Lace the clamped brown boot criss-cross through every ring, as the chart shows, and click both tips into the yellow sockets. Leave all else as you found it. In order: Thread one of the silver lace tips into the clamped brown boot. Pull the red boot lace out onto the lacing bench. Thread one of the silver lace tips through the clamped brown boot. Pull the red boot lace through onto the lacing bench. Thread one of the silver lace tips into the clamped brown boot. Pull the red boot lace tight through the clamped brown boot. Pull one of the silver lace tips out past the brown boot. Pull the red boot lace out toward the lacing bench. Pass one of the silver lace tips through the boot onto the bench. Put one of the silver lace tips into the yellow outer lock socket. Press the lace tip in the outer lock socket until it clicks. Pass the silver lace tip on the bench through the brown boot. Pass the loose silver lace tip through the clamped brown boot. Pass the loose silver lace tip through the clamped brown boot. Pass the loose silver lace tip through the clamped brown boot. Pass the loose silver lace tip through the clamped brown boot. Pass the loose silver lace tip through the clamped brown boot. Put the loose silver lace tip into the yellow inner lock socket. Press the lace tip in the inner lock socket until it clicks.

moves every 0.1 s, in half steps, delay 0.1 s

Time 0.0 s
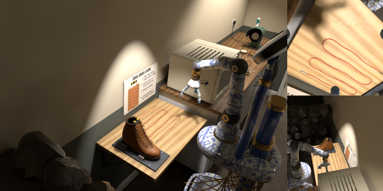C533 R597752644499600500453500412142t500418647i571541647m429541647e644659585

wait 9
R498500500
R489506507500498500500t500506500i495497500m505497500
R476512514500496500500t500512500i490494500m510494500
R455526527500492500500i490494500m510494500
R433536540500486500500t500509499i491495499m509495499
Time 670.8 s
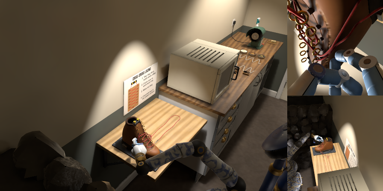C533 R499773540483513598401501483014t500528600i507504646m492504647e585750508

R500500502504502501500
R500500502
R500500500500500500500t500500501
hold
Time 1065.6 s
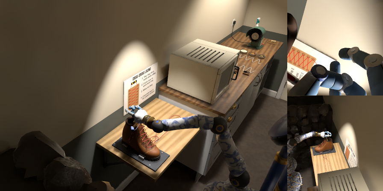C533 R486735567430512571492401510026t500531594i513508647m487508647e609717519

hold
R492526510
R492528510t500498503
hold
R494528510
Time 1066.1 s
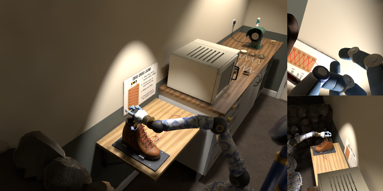C533 R485735567430513571492401510027t500533592i513508647m487508647e609717519

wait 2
R492528510t500498503
R492530508
Rt500498504
hold
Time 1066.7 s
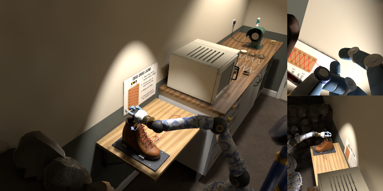C533 R486735567430513571492401510028t500535588i513508647m487508647e609717519

hold
R494530510t500498504
R494532510
hold
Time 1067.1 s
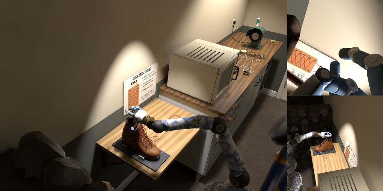C533 R486736567430513570491401510028t500536586i513508647m487508647e609717519

hold
R492530510
R492532510t500498504
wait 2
R492534510
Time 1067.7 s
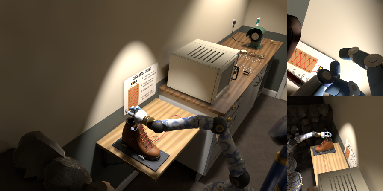C533 R486736567430514570491401511030t500537582i513508647m487508647e609717519

hold
R492536510t500498504
hold
hold
hold
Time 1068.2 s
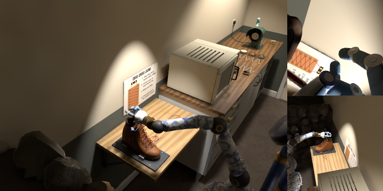C533 R485737567430514570491401511030t500538579i513508647m487508647e609717519

R494534510
hold
R494536510t500498505
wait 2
R494538510
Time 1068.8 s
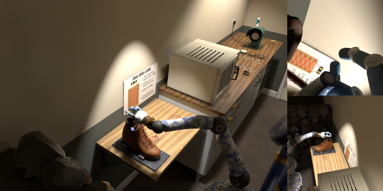C533 R485737567430514570491401510031t500539576i513508647m487508647e609717519

hold
Rt500499505
R494538510
hold
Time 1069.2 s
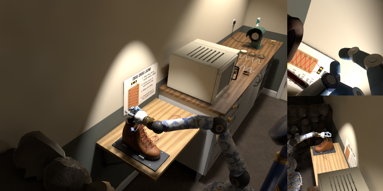C533 R485739567430514570491401511031t500540574i513508647m487508647e609717519

hold
hold
R493522514t500498505
R493524514
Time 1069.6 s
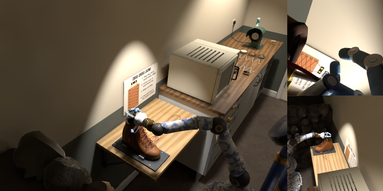C533 R486739566431512571492401509032t500541572i513508647m487508647e608717519

hold
Rt500498507
hold
Rt500499505
